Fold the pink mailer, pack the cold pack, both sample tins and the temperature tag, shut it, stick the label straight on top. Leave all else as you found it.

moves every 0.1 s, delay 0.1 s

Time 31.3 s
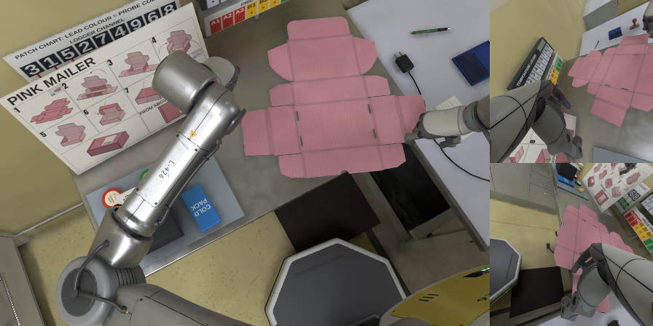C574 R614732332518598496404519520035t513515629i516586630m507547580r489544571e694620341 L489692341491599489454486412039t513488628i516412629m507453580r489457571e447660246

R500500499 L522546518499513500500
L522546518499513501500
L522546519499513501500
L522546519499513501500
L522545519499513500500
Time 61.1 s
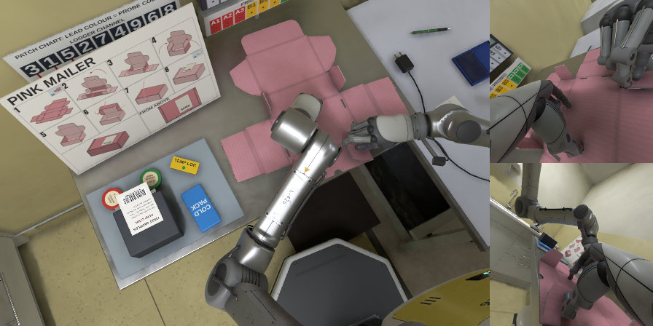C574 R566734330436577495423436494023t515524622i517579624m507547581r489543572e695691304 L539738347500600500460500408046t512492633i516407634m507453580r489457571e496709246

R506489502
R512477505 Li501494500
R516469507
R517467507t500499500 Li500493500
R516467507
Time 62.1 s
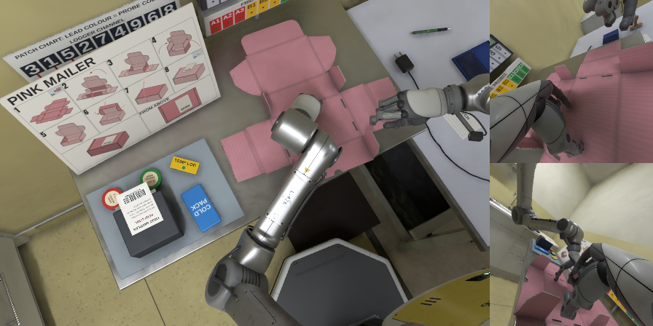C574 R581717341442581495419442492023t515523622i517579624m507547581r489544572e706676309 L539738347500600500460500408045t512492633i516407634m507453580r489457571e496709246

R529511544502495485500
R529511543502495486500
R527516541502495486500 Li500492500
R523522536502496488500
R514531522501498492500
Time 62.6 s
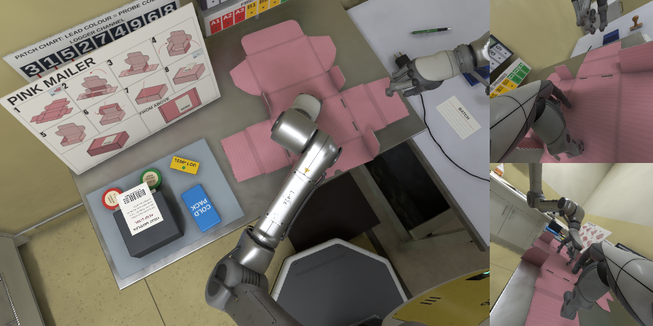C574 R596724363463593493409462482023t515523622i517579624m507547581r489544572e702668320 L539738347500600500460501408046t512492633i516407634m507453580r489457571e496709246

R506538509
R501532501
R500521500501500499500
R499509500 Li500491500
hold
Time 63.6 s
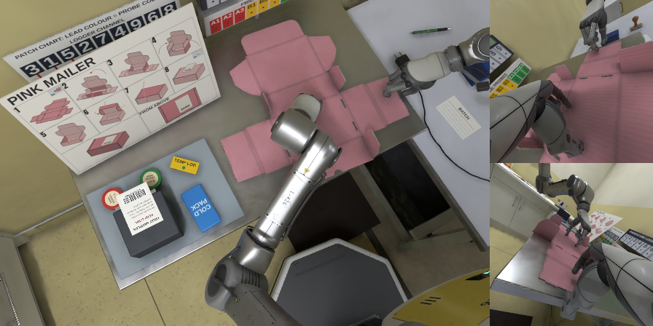C574 R601740369470595494407469480023t515523622i517579624m507547581r489544572e696674321 L539738347500600501460501408046t512492633i516407635m507453580r489457571e496709245

R491501496
R491501497
R493501498 Li500491499
R496500499
R497494499
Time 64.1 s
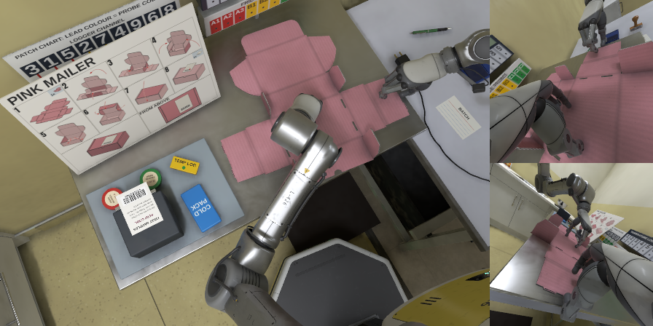C574 R598740368470595494407470480026t515520622i517579624m507547581r489544572e695673323 L539738347500600501460501408047t512492633i516404634m507453580r489457571e496709245

R496487498499500502500 L499511498
R495482498499500505500t501504500 Lt501495500i500496500
R495481498498500507500t501505499 Li500497500
R494481497498500508500t501507499 Li500498501
R492482497498500508500t502509498 Lt501496501i500500501
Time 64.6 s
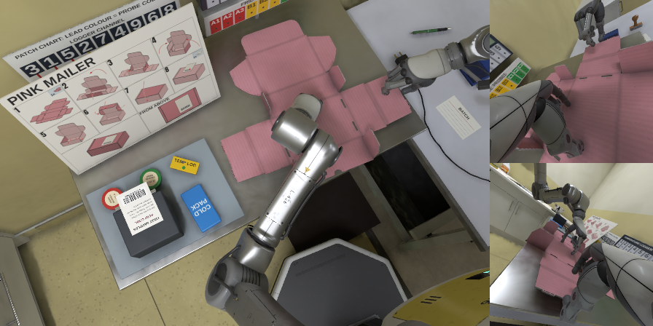C574 R597733367464593492409463480029t514517623i517579624m507547581r489544572e697672322 L539739347500600500460500408048t512492633i516402634m507453580r489457571e496709246

R491483496498500508500t502510498
R489483496498500508500t502511498 Li500501500
R487481494498500508500 Li500501500
R485477493498500509500t501508499 Li500502500
R484475493498500510500t500498501e499503498 Li500503500
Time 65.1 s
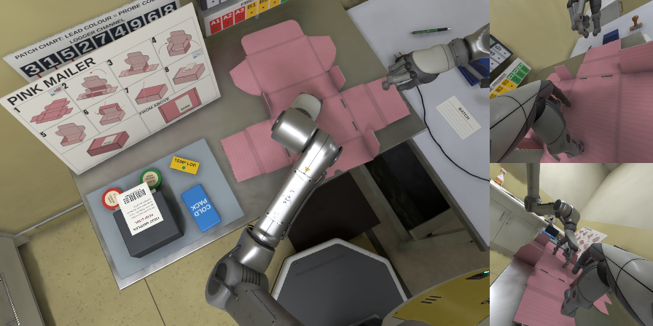C574 R592723365452587490415451481019t516527621i517579624m507547581r489544572e698674320 L539738347500600500460500408048t512493633i516403635m507453580r489457571e496709246

R484478493498500510500t499495501 Li500504500
R483485493498500510500
R483492493497500510500 Li500505500
R480496492498500507500 Li500506501
R476498490 Lt501495501
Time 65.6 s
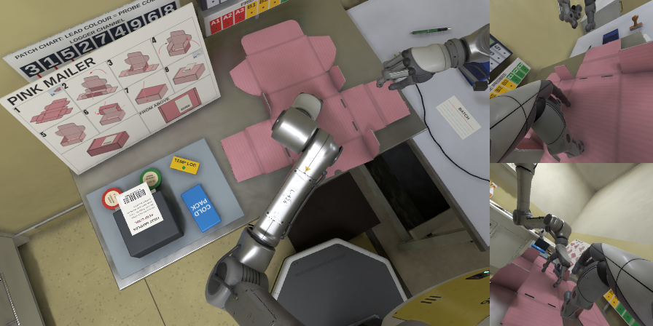C574 R583714362438577486424437484023t515523622i517579624m507547581r489544572e696678318 L540739347500600500460500408049t512493633i516403634m507453580r489457571e497708246

R474499489 Li501507501
R476498490 Lt501494500i501507500
R485499493 Lt501494500i501508500
R495497498500500499500e500495505
R506487503502500493500 Li501509501
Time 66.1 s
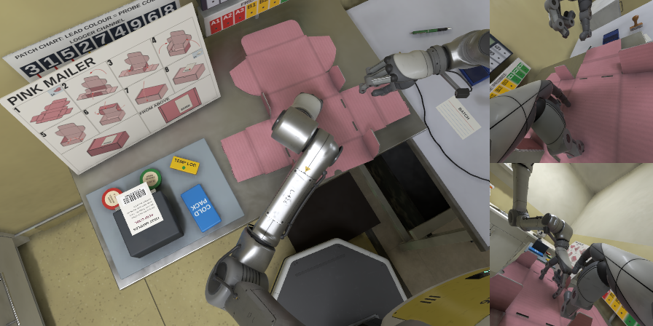C574 R574714358438577486425436484023t515523622i517579624m507547581r489544572e691680320 L540739347500600500460500408049t511493633i516403634m507453580r489457571e497708246

R513475506503500486500 Li501510501
R517468507504500483500
R516471505505500483500 Lt501493501i501511500
R510485494510500488500 Lt501492501
R503500481515500493500 Li501511500
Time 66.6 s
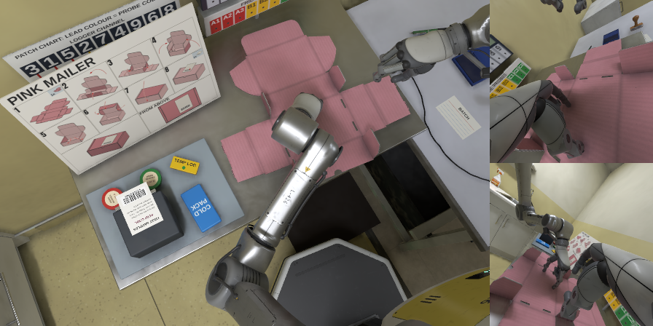C574 R581702361458590493412457480023t515523622i517579624m507547581r489544572e698662328 L540738347500600500460500408048t511494633i516405634m507453580r489457571e497709246

R500508473517499497500
R499509471518499498500 Li501510500
R498510471518499498500
R498510471518499498500
R498510472518499498500
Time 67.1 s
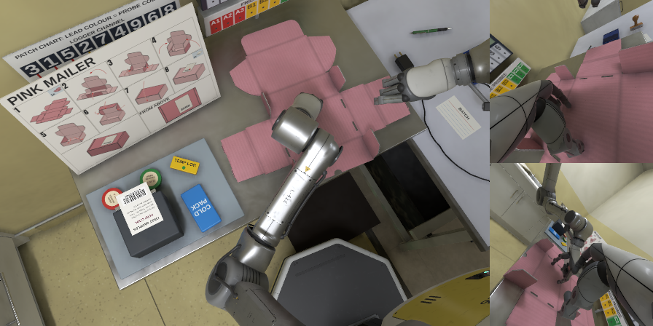C574 R582707348463591520410471468023t515523622i517579624m507547581r489544572e704660323 L540738347500600500460500408047t511493634i516407634m507453580r489457571e497708246

R498510472518499497500
R498510472519500497500 Li501509501
R498510473519500498500
R498513473518499498500
R498517475517499497500
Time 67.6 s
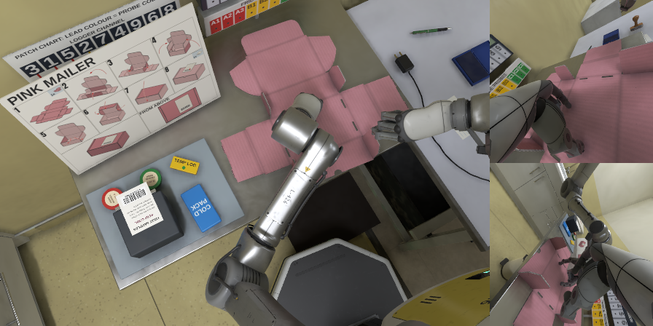C574 R582711335466581547410486460023t515523622i517579624m507547581r489544572e705678308 L540738347500600500460500408047t511493634i516407635m507453580r489457571e497708246

R499527482513500498500 Lt501493500i501508500
R499534490507500499500
R499526495503500499500
hold
hold
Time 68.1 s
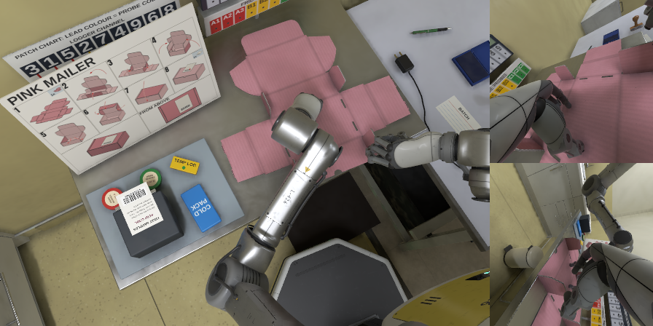C574 R582724329468574559409495458023t515523622i517579624m507547581r489544572e703691292 L540738347500600500460500408047t511493633i516407635m507453580r489457571e497708246

hold
Li500507500
hold
R498500501
hold
Li501506500
hold
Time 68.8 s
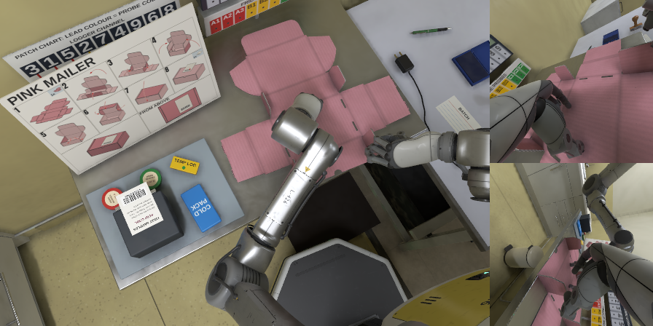C574 R581724329468574559409495458023t515523622i517579624m507547581r489544572e703692292 L540738347500600500460500408047t511493633i516407634m507453580r489457571e497708246

hold
R505495513493501500500
R510490526486501500500
R513487534482501500500
R513488534481502500500
R512487533482502500500 Li501506501
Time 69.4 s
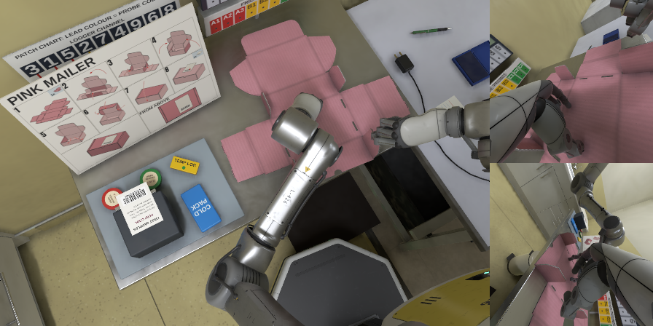C574 R586721339469584545409487461023t515523622i517579624m507547581r489544572e706680304 L540738347500600500460500408047t511493633i516407634m507453580r489457571e497708246

R512487533482502500500 Li501505501
R513487534482502500500
R513487534482502500500
R513487534482502500500
R513487534482502500500 Lt501492501
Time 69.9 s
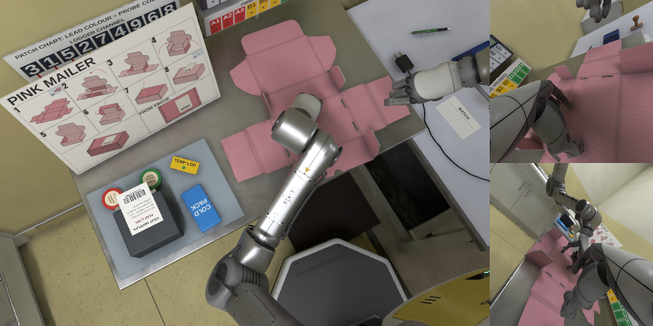C574 R593715355470594518408476470023t515523622i517579624m507547581r489544572e708652323 L540738347500600501460501408047t511493633i516407635m507453580r489457571e497709246

R512488533481501500500 Li500504501
R511491531482501500500
R509511520489500500500
R508534509 Li501503500
R505546502499500500500
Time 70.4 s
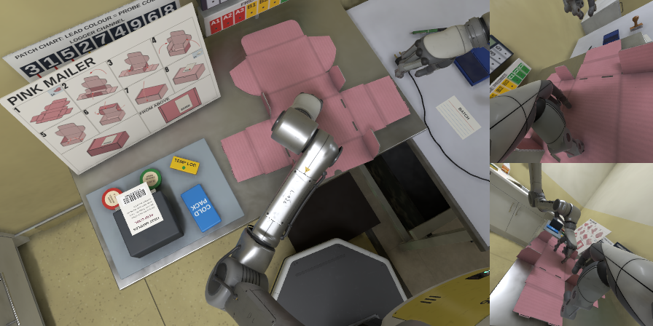C574 R599715369469595494407469479023t515523622i517579624m507547581r489544572e703648330 L540738347500600501460501408046t511493634i516408635m507453580r489457571e497709246

R504546501 Lt501493500
R502543500
R500540499
R499529500
R499519499 Li500503500
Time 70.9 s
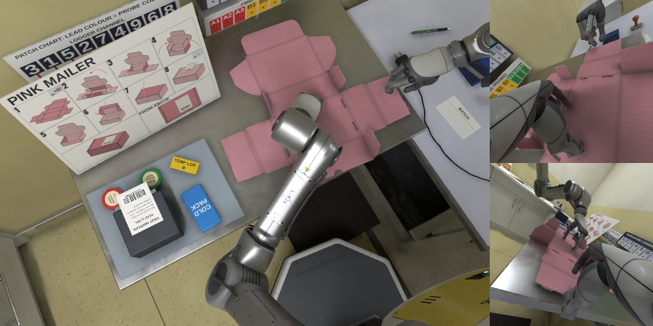C574 R601737369469595493407468480023t515523622i517579624m507547581r489544572e698663327 L539738347500600500460500408046t512493634i516407635m507453580r489457571e497709246

R496509499e496502502
R493503497
R491501496t500499501 Lt501494500i501502500
R491501496
Rt500499501
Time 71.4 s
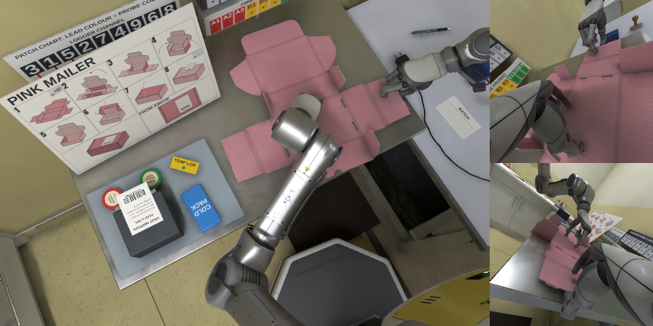C574 R598740368470595494407469480024t515522622i517579624m507547581r489544572e696665328 L539738347500600500460500408046t512492633i516407634m507453580r489457571e496709246

R496500498
R496494498t500502501
R496487498499500502500
R495481498499500505500t501504500
R495481497498500507500t501505500
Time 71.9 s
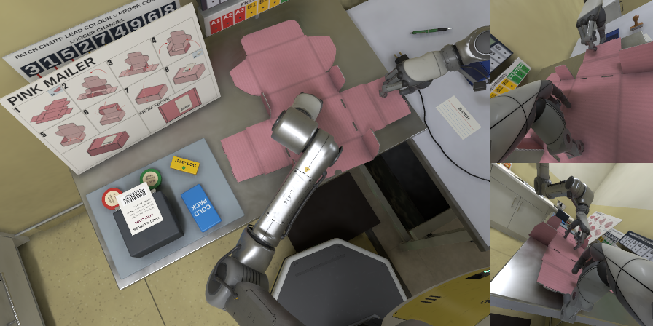C574 R597737368469595493408468480028t514519623i517579624m507547581r489544572e696664328 L539738347500600500460500408047t512493633i516407634m507453580r489457571e497709246

R494482497498500507500t501506500 Li500502501
R493482497498500507500t501506500
R492482496498500508500t501507499
R490482495498500508500
R488480495498500508500
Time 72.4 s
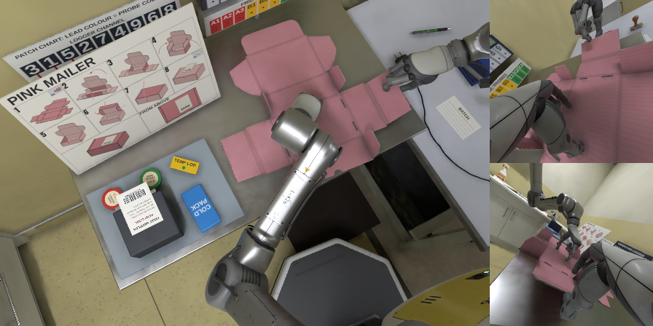C574 R595727367457590491412456481024t515522622i517579624m507547581r489544572e699665326 L539738347500600500460501408046t512493633i516407635m507453580r489457571e496709246

R486477494498500509500e500502499
R484476493498500510500 Li501501500
R482477492498500510500
R482484492497500510500
R482492492497500510500t500501500
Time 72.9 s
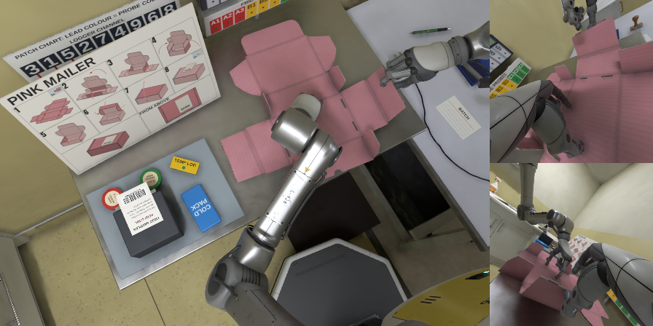C574 R587716364444582488420442483021t516525622i517579624m507547581r489544572e699666324 L539738347500600500460500408046t512493633i516407634m507453580r489457571e496709246

R479497492498500507500 Li500501501
R476498490t500499500
R474498490e489502507
R476499489e490501507
R484499493
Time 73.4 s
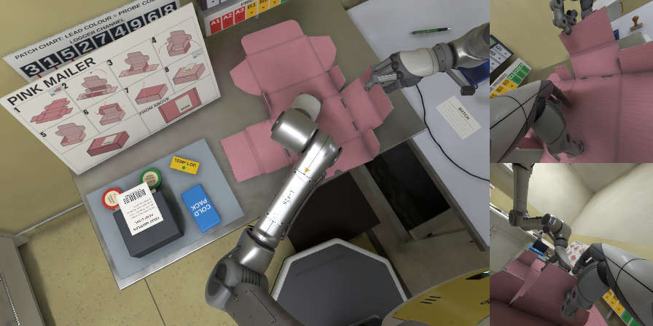C574 R576714359437577486425436484023t515524622i517579624m507547580r489544572e694672324 L539738347500600501460501408046t512492633i516407635m507453580r489457571e496709246

R494498498501500499500
R506487503502500493500t500499500
R514475506503500487500
R517468508504500483500
R516471506505500483500e511442518 Lt501493501
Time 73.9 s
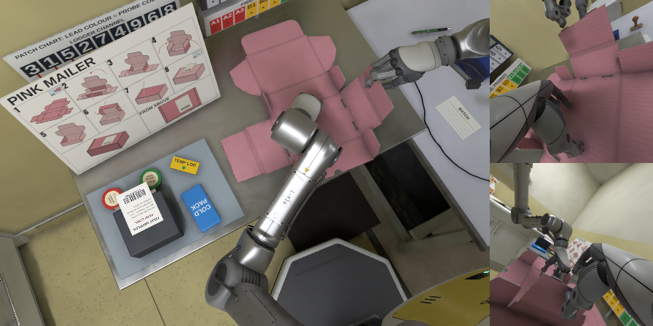C574 R577708360447584489418446482024t515523622i517579624m507547581r489544572e696663329 L539738347500600501460501408046t512493633i516407635m507453580r489457571e497709245

R510485494509500487500
R503500481514500493500
R499509474517499497500
R499509472518499498500 Li501500500
R498509471518499498500
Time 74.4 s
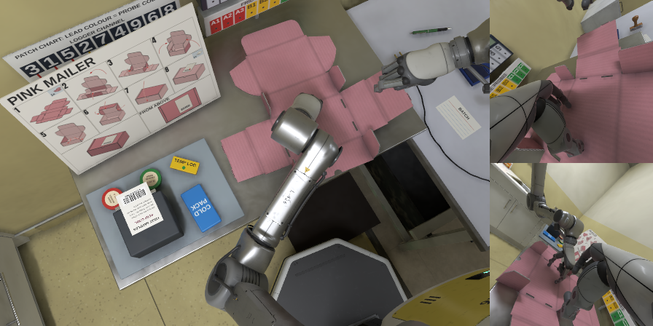C574 R582705354462592508410465473024t515523622i517579624m507547581r489544572e702643333 L539738347500600500460500408046t512492634i516407635m507453580r489457571e496709246

R498509470518499498500 Lt501494500
R498510471519499498500
R498510473519499498500
R498511473519499498500 Lt501495500
R498511473519500498500
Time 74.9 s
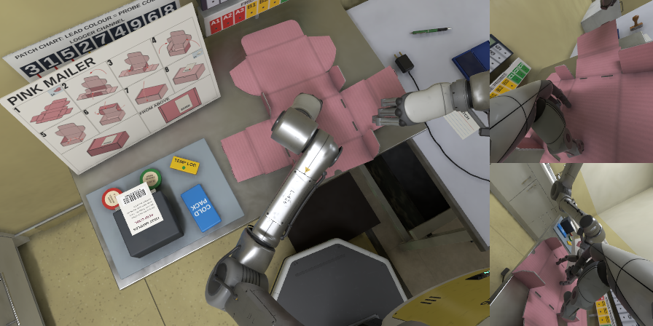C574 R581709340465586536410480462024t515523622i517579624m507547581r489544572e706659322 L539738347500600500460500408046t512492633i516406634m507453580r489457571e497709246

R499513473518500497500
R499517475517500497500 Li500501500
R499527483513500498500 Li500501500
R499535490507500499500
R499526496 Lt501495501
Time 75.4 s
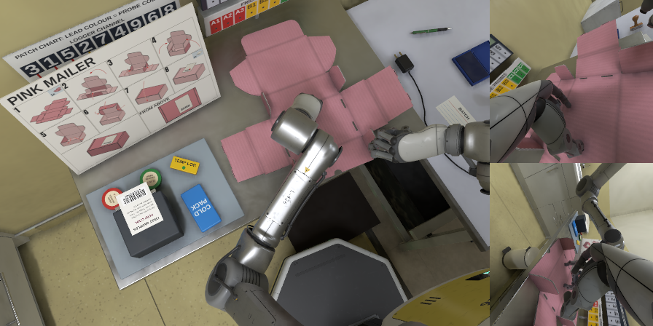C574 R582719330468575558409494458024t515523622i517579624m507547581r489544572e705681305 L539738347500600500460500408046t512492633i516406634m507453580r489457571e497709246

R499510499501500500500 Li500501501
hold
hold
hold
R499507500t500503500i500496500
R499514500t501505500i501495500
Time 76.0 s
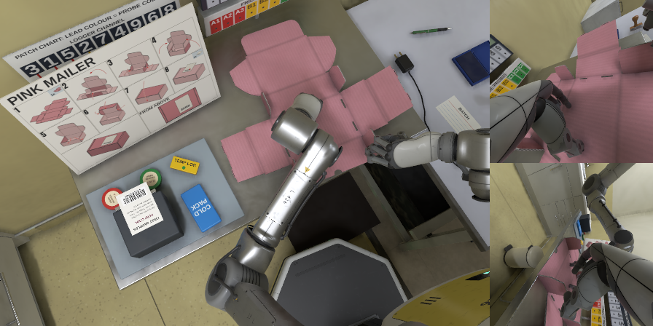C574 R582724329468574559409495458024t515523622i517579624m507547581r489544572e705685300 L539738347500600500460500408046t512492633i516407635m507453580r489457571e497708246

R499518500i501495500
R500518500t501504500i501495500
R500518500t500504500i500495500
R499517500t501504500i500495500 Li500499500
R499511500t500504500i500495500 Lt501495500
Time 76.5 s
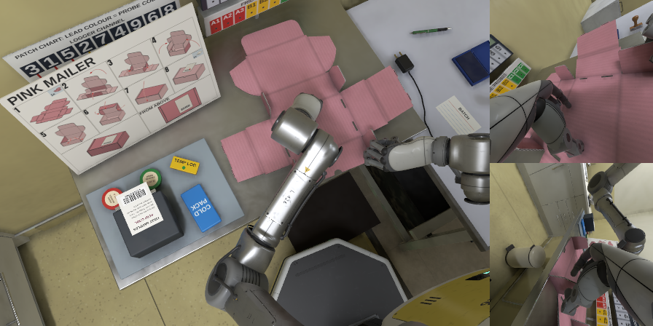C574 R582732329468574559409495458014t516529622i518571624m507547581r489544572e704688297 L539738347500600500460500408046t512492633i516407635m507453580r489457571e497708246

Rt501504500i501495500
Rt501504500i501495500
Rt501504500i501495500 Lt501496500
Rt500504500i500495500
Rt500504501i500495500
